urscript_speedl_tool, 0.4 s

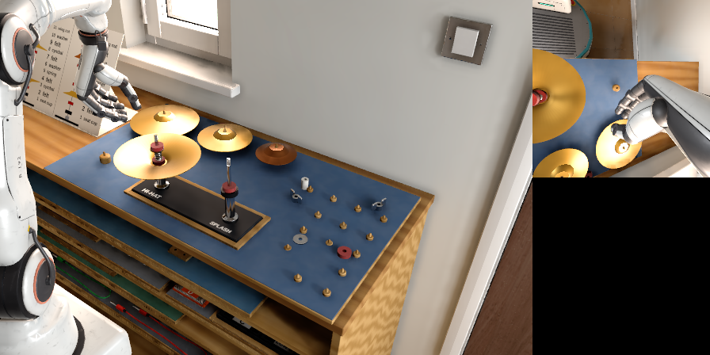R -343 601 1145, 55 79 26, -79 59 -13, 24, tips 22 43 177, 29 89 178, 6 89 178, -18 90 173, -40 94 155. Base. Camera 752, 1 58 82, 100 -2 0

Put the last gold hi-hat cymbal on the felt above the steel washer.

speedl(in_tool([-0.088, 0.100, 0.073, 0.08, -0.32, -0.73]), a=5)
rq_move(210)
set_thumb([0.000, 0.000, 0.000])
set_index([0.000, 0.000, 0.000])
set_middle([0.000, 0.000, 0.000])
set_ring([0.000, 0.000, 0.000])
set_little([0.000, 0.000, 0.000])
set_base([0.000, 0.000, 0.000])
